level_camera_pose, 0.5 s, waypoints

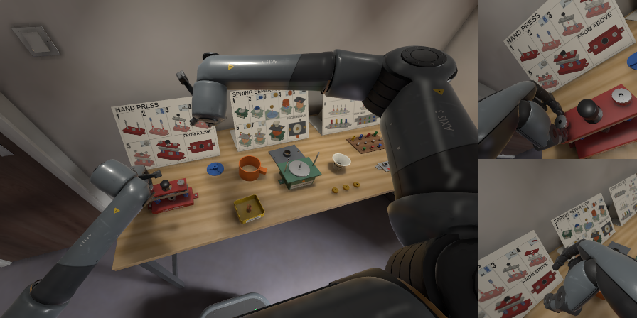R -128 339 494, -63 71 32, 61 19 77, 27, tips 17 17 123, 26 76 125, 6 44 75, -13 40 66. L -327 530 356, 1 100 1, 43 0 -90, 10, tips 16 -27 124, 25 -62 125, 6 -45 64, -14 -43 56. Base. Head -14 47. Camera 655, 0 73 68, 100 0 0
R468585374437571532561519577027t500500500i500500500m500500500r500500500 L418632339501600501543500410010t500500500i500500500m500500500r500500500 B500500500 E500500

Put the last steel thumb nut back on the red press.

R468585374437571532561519577026 L418634339501600501539500408000t504484496i499516494 E501500
